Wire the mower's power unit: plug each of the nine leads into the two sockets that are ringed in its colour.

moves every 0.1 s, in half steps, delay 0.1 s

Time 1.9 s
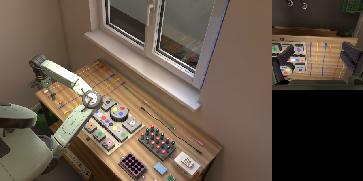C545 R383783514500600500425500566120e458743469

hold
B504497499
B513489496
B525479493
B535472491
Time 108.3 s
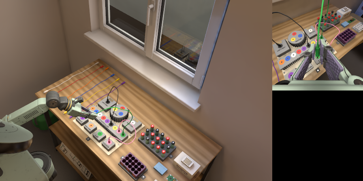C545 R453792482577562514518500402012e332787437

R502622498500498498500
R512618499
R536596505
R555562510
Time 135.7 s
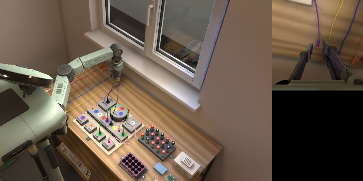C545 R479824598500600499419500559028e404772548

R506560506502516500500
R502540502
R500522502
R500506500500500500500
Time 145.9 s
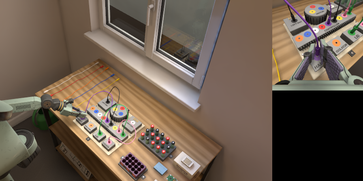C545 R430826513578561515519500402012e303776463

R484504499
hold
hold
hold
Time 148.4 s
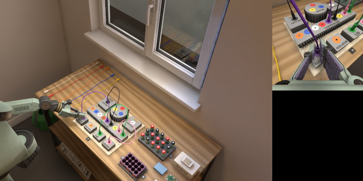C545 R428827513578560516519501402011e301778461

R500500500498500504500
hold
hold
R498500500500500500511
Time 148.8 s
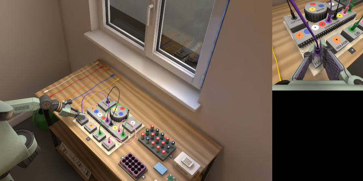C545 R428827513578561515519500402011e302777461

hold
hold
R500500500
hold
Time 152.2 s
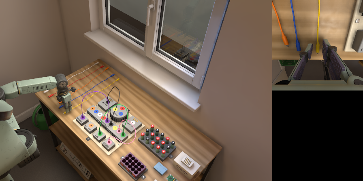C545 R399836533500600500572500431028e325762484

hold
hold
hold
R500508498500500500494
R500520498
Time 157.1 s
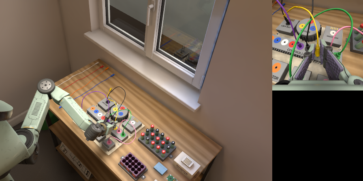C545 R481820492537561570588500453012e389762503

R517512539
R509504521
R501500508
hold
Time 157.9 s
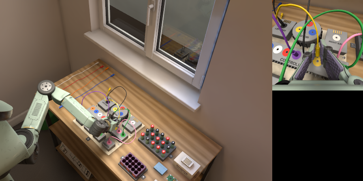C545 R485824500537562569588500453012e387765504

R498514494
R497516492
R496510494
R496506494
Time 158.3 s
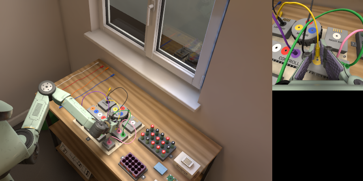C545 R485826499537562570588500453012e388766504

R496506494e504494498
R497506492
R497500492500500502500
R493500487
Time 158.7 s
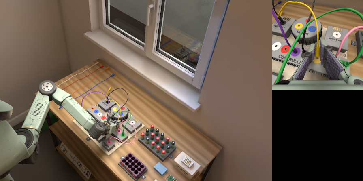C545 R484827499537561570588500453012e389766504

R493500487498500502497
R493500485
R491502485
R491504485
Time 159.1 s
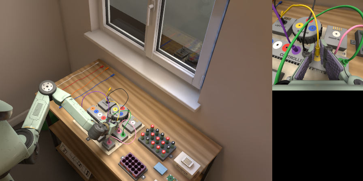C545 R483826496537561570588500453012e389765504

R493504487
R495506492
hold
hold
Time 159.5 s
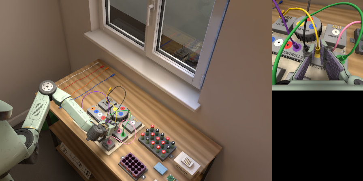C545 R482826495537561570588500453012e389765504

hold
hold
hold
R498504498498500502494
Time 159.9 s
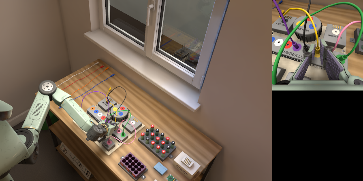C545 R482826495537561570588500453012e389765504

R498506498498500502494
R498506498500500502494
hold
R500506500498500502500
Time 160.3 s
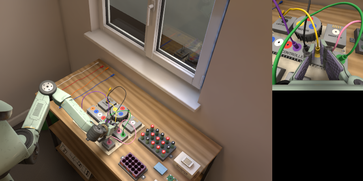C545 R482826495537561570588500453012e390765504

hold
R498506500
R498510498
R498514498
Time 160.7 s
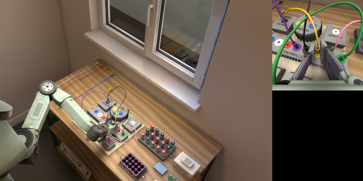C545 R482826495537561570588500453011e389765504

R498518498
R500520500
R500522500
R500518500
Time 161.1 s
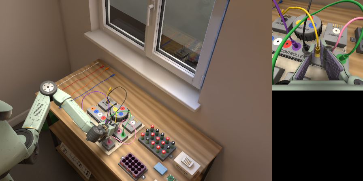C545 R482827495537560570588500453011e390766504

hold
R500514500
R500506500
R500502500
hold
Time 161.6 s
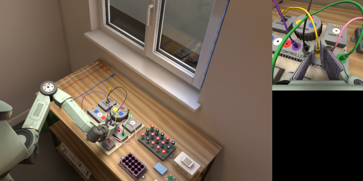C545 R482827495537561570588500453011e390766504

hold
R500502500500500500511
hold
hold
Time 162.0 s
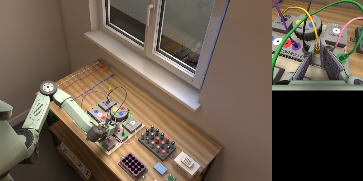C545 R482827495537561570588500453011e390766504

hold
hold
hold
hold
hold
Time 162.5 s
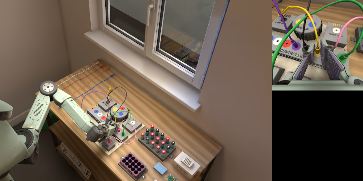C545 R482828495537561570588500453019e390766504

hold
hold
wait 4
R489474483500500500505
R480446465
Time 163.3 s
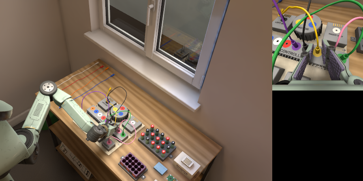C545 R481826493537561570588500453023e389765504

R477418458500502500500
R482402465498504502500e481446487
R489390481498506502500
R494382494498506502500
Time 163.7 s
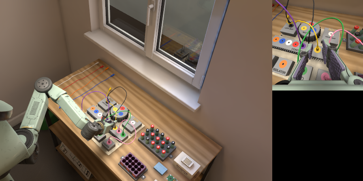C545 R478809486538562569587500451028e387758502

R498380502498506502500
R502380504498510502500
R503390512494522504500
R503402520491534507500
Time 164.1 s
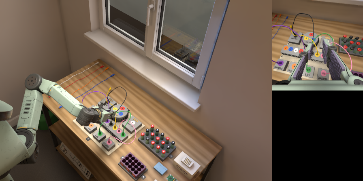C545 R478780487544565562582500443028e376748499

R502434528489540509500
R504472526491540509500
R503494516496526504500
hold
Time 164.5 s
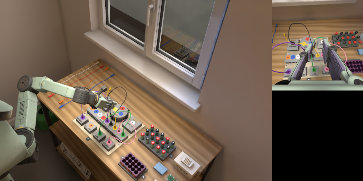C545 R478771492553571546565501424028e368753500

R500500500
R500500500500500500500
hold
R500500502500502502500
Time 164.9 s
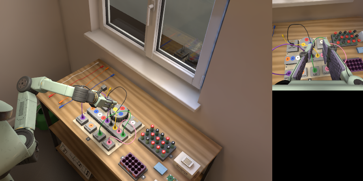C545 R478771492554571545564500423028e366755500

R502500506498512504500
R501500514496524506500
R501500520493532508500
R500500522493538510500
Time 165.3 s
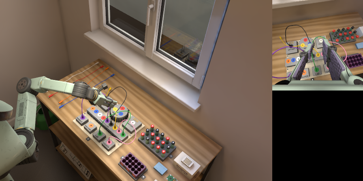C545 R478771494557574537554501416028e365757501

R501502520495538510500
R501500516497532510500
R501500508498518506500
R502500502
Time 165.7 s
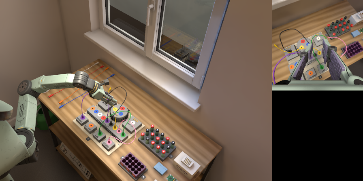C545 R478771498558579520531500405028e364764503

hold
hold
B502502500
B505506500
B509513500
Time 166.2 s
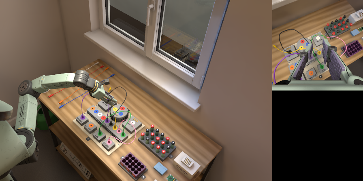C545 R478771498558579519531500405028e364765503

B514520500
B518527501
B522531501
B525536501
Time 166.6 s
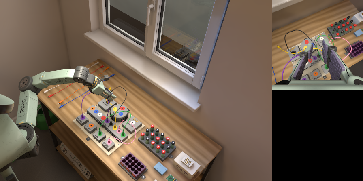C545 R476771508558579519531500405028e362764513

B527538500
B527539500
B527540501
B527540501
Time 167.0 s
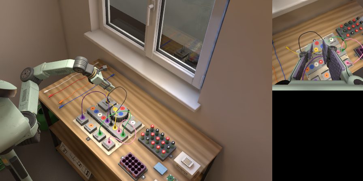C545 R472771530558579519531500405028e357765537

B526538501
B523533500
B520528500
B516523500
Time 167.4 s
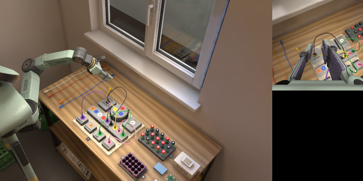C545 R468771547558579519531500405028e354765551

B512517501
B507511500
hold
hold
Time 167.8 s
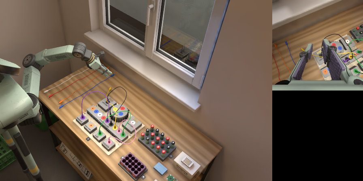C545 R466771557558579519531500405028e352765561

hold
hold
hold
R501500510500518506500
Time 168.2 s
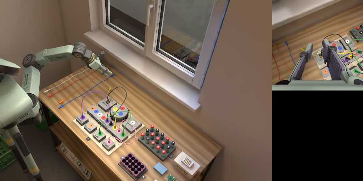C545 R466771556558579519531500405028e352765561

R501500520497536510500
R500500528497550516500
R502500530499560518500
R504500532501564518500
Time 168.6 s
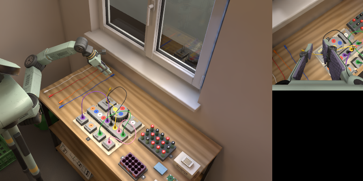C545 R466771560555583505509500400028e355767562

R502502534505564518500
R502500534507566521500e564472497
R502500530509566519500e555444488
R502500530513564517500e551438482
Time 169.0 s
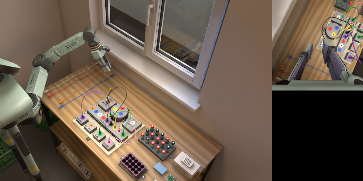C545 R467771568537591481456499410028e371761562

R500502532515564515500e556446480
R500514532515566513500e555462482
R500532532517566511500e549484487
R498560528517562509500e528502496
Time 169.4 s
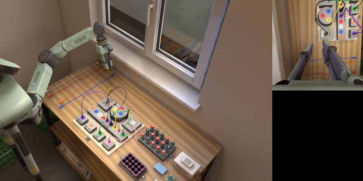C545 R467773575516596477419500442028e383754558

R498584524518558507500e510512503
R498602524518552505500e497528510
R498610522516548503500
R497610518514544501500
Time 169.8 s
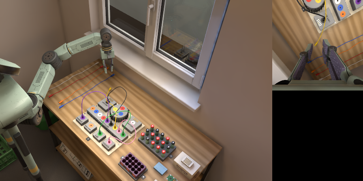C545 R467792580503599486402500480028e383759560

R497610518514544501500
R497610518514544499500
R497606516512540499500
R497596514510530499500
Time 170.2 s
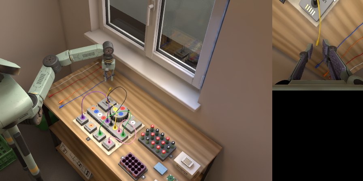C545 R466816584499600495401500513028e380770562

R499584508508520499500
R500564504504512498500
R498546502
R498522502
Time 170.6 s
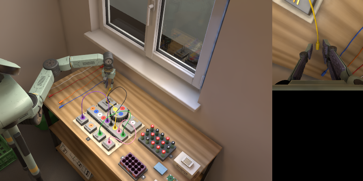C545 R466832586500600500403500526028e378776563

hold
hold
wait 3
R500498498
hold
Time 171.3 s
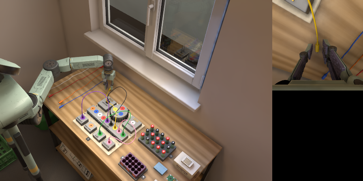C545 R465835586500600500404500526028e378777563

R500500498
hold
hold
R500514502500504500494
R500526502500506500500
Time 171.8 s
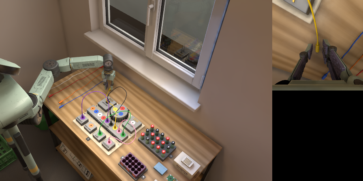C545 R465835586500600500404500527026e378778564

R502530502500506500500
R500524500
R500516500
R500508500
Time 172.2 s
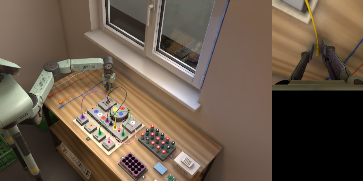C545 R466841586500600500405500530022e378780564

R500504500
hold
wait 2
R500500500500500500488
hold
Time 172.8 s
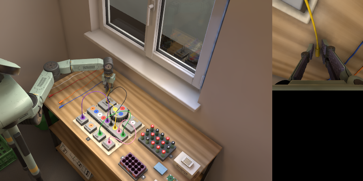C545 R465841586500600500405500530022e378781564

hold
hold
hold
hold
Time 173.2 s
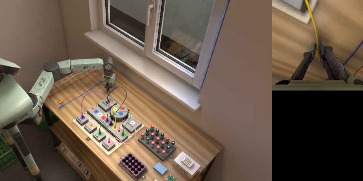C545 R465841586500600500405500530012e378781564

R500500500500500500497
hold
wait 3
R500468494500498500500
R499432488498494500500
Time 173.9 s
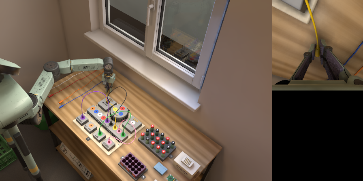C545 R465841586500600500404500530012e378779564

R499406484496486502500
R501394482494478502500
R503386482492470501500
R503386484490466501500
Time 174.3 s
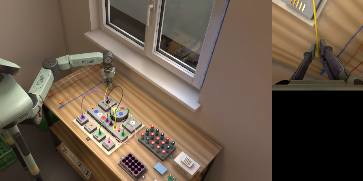C545 R466823583500600497402500520012e378772563

R507386482490464501500
R507388480490464501500
R505388482490464499500
R505388482488462499500
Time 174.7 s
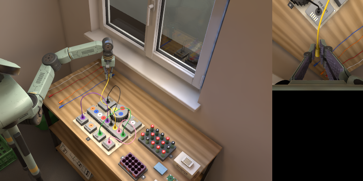C545 R467798579501600490400500494012e382760560

R508394474486454497500
R509408465486446495500
R511438455484438493500
R512466449485434491500
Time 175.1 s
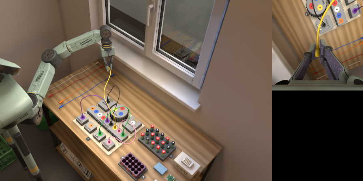C545 R468776573508598482408500461012e384750556

R512488445485432489500
R510496443485432487500
R510500443487434485500
R510502443489432483500e437512506
